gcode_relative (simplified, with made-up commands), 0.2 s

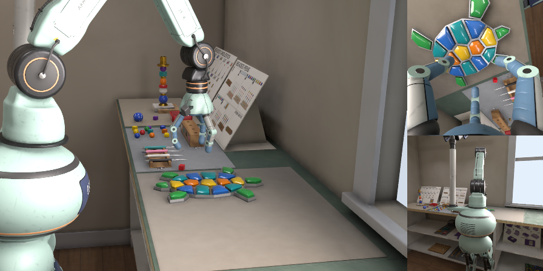R 398 113 926, 0 0 -100, -50 87 0, 84, tips 0 -51 147, 43 25 147, -42 25 147. Base. Camera 101 -1374 1362, 20 94 -26, 98 -20 2

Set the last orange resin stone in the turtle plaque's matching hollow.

G91 G1 X8.2 Y8.8 Z28.0 A0.0 B0.0 C0.0 S95.7
